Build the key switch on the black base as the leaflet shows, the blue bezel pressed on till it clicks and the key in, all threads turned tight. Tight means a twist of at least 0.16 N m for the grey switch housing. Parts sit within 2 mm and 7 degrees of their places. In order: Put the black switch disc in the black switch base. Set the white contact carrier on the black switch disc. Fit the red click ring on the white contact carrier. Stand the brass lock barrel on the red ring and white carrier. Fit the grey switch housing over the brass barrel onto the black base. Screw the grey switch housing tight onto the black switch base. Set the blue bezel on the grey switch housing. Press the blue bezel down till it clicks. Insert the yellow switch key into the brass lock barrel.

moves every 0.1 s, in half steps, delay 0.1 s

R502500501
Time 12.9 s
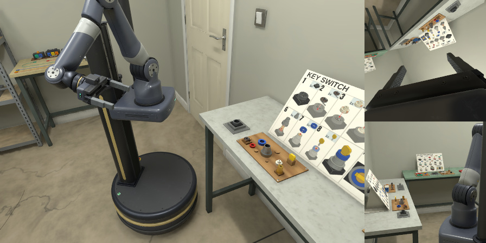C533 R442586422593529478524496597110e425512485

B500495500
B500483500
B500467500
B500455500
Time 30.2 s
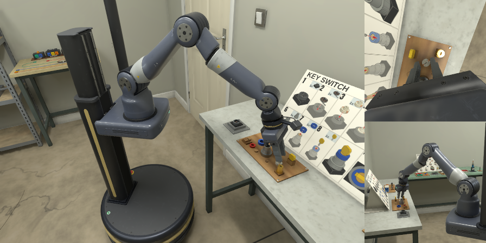C533 R581644401528594479439501421028e504540446

hold
hold
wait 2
R499508502
R501518503
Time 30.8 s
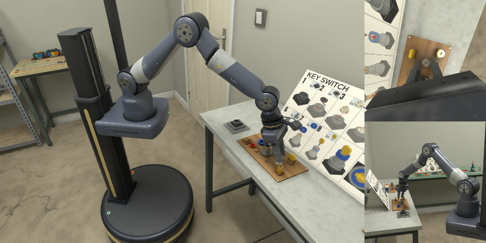C533 R581645401528594479439500421028e504540446

R501522503
R499518502
hold
hold
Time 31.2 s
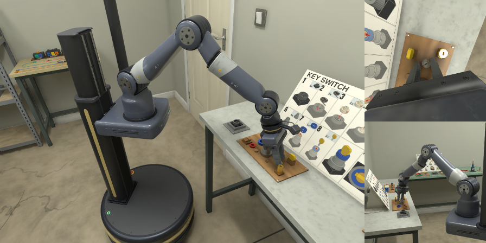C533 R581649401528594479439500421028e506543445

R497498501500500500479
hold
hold
hold
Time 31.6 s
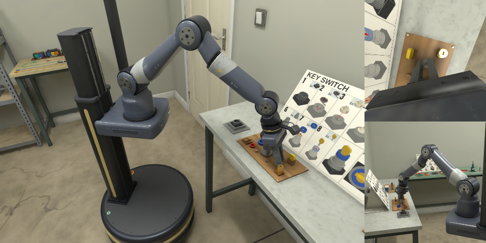C533 R581649402528594479439500421011e506543445

hold
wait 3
R500492500
R500482500
R496470502500498500500
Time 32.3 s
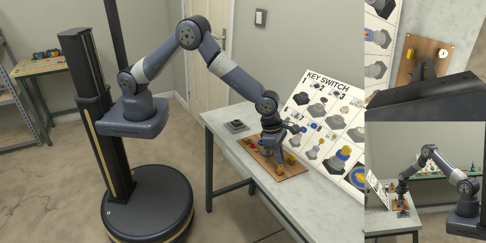C533 R582647401528594479439500421010e505542446

R495458509500494500500
R490446524500488500500
R482436545500484500500
R472448568500482500500
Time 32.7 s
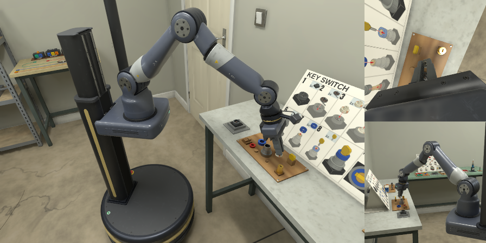C533 R579636407530594481445500416010e500533450

R466470582500478500500
R462486592500476500500
R462494592500476500500
R461498593502476501500
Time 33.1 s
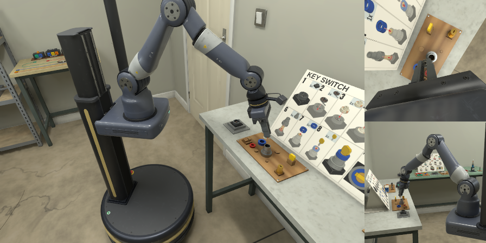C533 R573633423532593485458500409010e494525457

R462500592502476501500
R462498592500474500500
R461498593499474502500
R462500592502478501500
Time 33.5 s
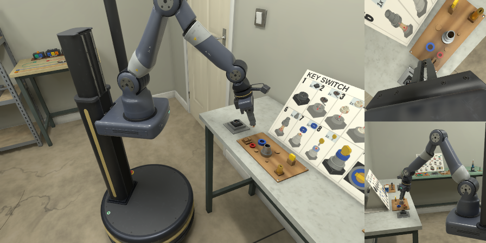C533 R565632444534594491476499403010e488519465

R463506590502480501500
R466518582500480500500
R471530569500484500500
R483534543502490501500
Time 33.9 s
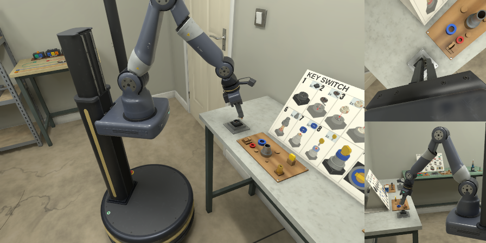C533 R556636464535594496492499400010e485515474

R491532518502494501500
R497518505
R497506501
hold
